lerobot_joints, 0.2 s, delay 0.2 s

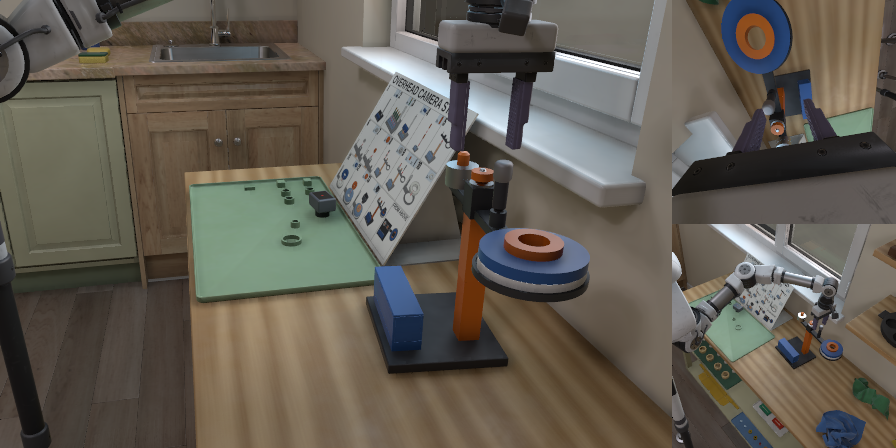R joints -25 111 94 73 68 92 -144, 827 -132 315, 0 0 -100, -99 -11 0, 54. Torso joints 683. Base. Camera 630 -788 492, 5 92 -39, 100 -5 1
{"j1.pos": -25.1, "j2.pos": 111.3, "j3.pos": 94.3, "j4.pos": 72.9, "j5.pos": 68.3, "j6.pos": 92.2, "j7.pos": -143.8, "grip.pos": 49, "t1.pos": 682.7, "forward.pos": 0.0, "left.pos": 0.0, "turn_left.pos": 0.0}

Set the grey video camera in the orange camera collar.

{"j1.pos": -40.8, "j2.pos": 112.6, "j3.pos": 90.3, "j4.pos": 84.6, "j5.pos": 67.3, "j6.pos": 92.0, "j7.pos": -142.9, "grip.pos": 49, "t1.pos": 682.4, "forward.pos": -0.2, "left.pos": 0.2, "turn_left.pos": 0.0}
